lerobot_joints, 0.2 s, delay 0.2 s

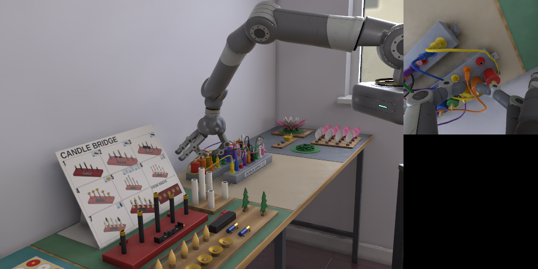R joints 28 74 -37 73 -115 -46 106, 504 -548 97, 7 -16 -98, 99 12 5, 19, tips 0 -22 158, 30 125 157, 0 20 160, -30 125 157. Torso joints 917. Base. Camera 801 1037 570, -16 -96 -23, -98 18 -4
{"j1.pos": 27.8, "j2.pos": 73.6, "j3.pos": -37.5, "j4.pos": 72.7, "j5.pos": -115.4, "j6.pos": -46.4, "j7.pos": 106.4, "grip.pos": 12, "thumb_x.pos": 0.0, "thumb_y.pos": -22.1, "thumb_z.pos": 158.0, "index_x.pos": 30.3, "index_y.pos": 124.9, "index_z.pos": 156.8, "middle_x.pos": 0.0, "middle_y.pos": 20.2, "middle_z.pos": 160.3, "ring_x.pos": -30.3, "ring_y.pos": 124.7, "ring_z.pos": 156.8, "t1.pos": 916.8, "forward.pos": 0.0, "left.pos": 0.0, "turn_left.pos": 0.0}

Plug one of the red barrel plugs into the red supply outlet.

{"j1.pos": 28.3, "j2.pos": 75.0, "j3.pos": -37.1, "j4.pos": 72.1, "j5.pos": -114.8, "j6.pos": -45.4, "j7.pos": 105.5, "grip.pos": 12, "thumb_x.pos": 0.0, "thumb_y.pos": -22.9, "thumb_z.pos": 157.6, "index_x.pos": 30.3, "index_y.pos": 125.1, "index_z.pos": 156.6, "middle_x.pos": 0.0, "middle_y.pos": 20.1, "middle_z.pos": 160.4, "ring_x.pos": -30.3, "ring_y.pos": 125.1, "ring_z.pos": 156.4, "t1.pos": 916.7, "forward.pos": 0.1, "left.pos": 0.0, "turn_left.pos": 0.0}
